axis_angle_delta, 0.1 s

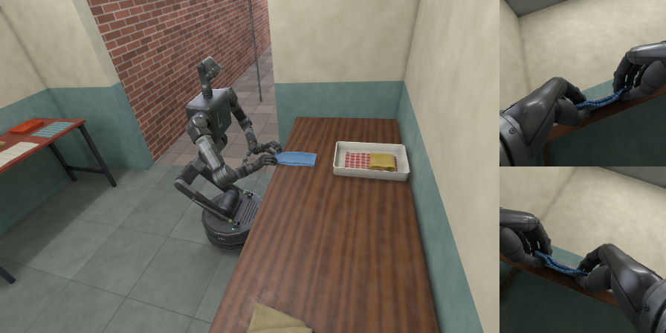R 415 -55 9, 86 40 -31, 34 0 94, 2, tips 16 40 124, 21 57 125, 4 56 125, -12 51 122, -28 53 109. L 414 39 9, 86 -40 -31, -34 0 -94, 3, tips 15 -38 124, 21 -57 125, 4 -56 126, -13 -50 122, -27 -52 109. Base. Camera 826 -1386 986, -33 75 -58, 94 31 -13

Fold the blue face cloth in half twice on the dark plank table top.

right position: 0.1 0.0 0.2; rotation: 0.02 1.00 0.00 0.3; gripper: 0.0; thumb: 0.1 1.2 -0.5; index: 0.0 -0.6 -0.2; middle: 0.0 -0.4 -0.2; ring: 0.0 0.1 0.0; little: 0.0 0.1 0.0
left position: 0.1 0.0 0.2; rotation: -0.67 0.74 -0.02 0.4; gripper: 0.0; thumb: 0.1 -1.3 -0.5; index: 0.0 0.6 -0.3; middle: 0.1 0.6 -0.3; ring: 0.0 0.0 0.0; little: 0.0 -0.1 0.0
base: 0.0 0.0 0.0
